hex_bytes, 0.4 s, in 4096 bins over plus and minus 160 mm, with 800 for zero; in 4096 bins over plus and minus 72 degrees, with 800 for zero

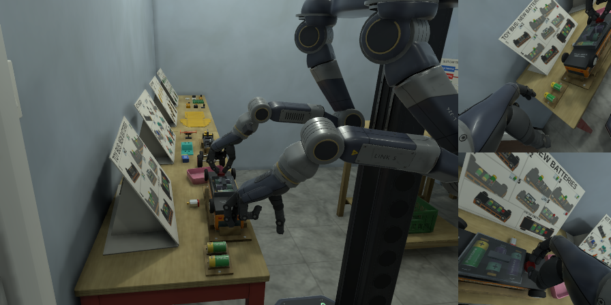R -15 418 1000, 0 100 1, -99 0 13, 10, tips 16 37 121, 22 61 123, 6 63 122, -10 40 64, -21 39 58. L 66 377 604, 0 100 1, 96 0 -30, 90, tips 15 5 124, 23 -99 126, 6 -100 125, -10 -40 66, -21 -39 60. Base. Camera 530, 1 34 94, 100 -2 0

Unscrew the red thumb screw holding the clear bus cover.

7FF8078287F98068EC9C47ED75281380882D8088018118058008008008008008007FD7FB802800800800109800800800800800800800800800800800800800800800800800800
